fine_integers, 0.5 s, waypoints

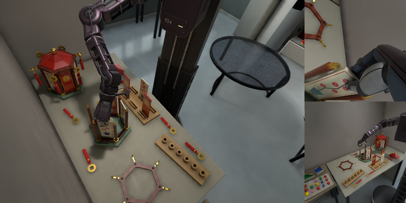R 562 -42 214, 8 -16 -98, 87 49 -1, 1, tips 13 31 105, 20 44 106, 5 45 106, -8 36 47, -18 35 43. Base. Camera 839 283 910, -57 -25 -78, -54 84 12
56197,-4245,21387,15136,25748,-1470,84,1271,3116,10450,1997,4418,10569,485,4502,10582,-848,3593,4668,-1831,3479,4314,0,0,0

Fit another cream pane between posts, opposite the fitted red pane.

56939,-3801,21225,14779,25686,-1213,0,1361,4318,10049,1873,3871,10305,456,3970,10334,-860,3567,4665,-1799,3482,4329,2,11,-1
